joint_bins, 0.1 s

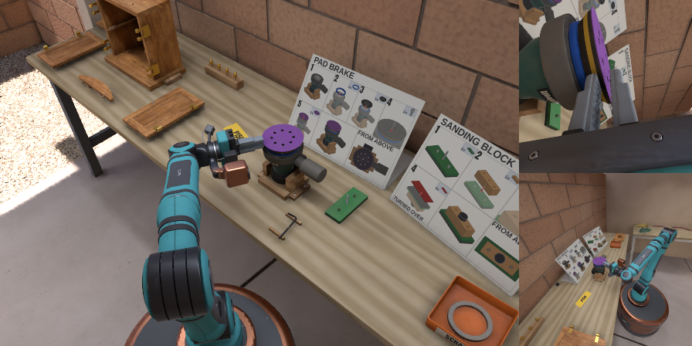R joints -46 -26 140 -93 84 -156, 447 77 195, 79 -62 0, 0 0 100, 12. Base. Camera -327 -559 1084, 54 45 -71, 60 -80 -5

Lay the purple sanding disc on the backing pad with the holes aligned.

126 128 127 129 130 127 28 128 128 128
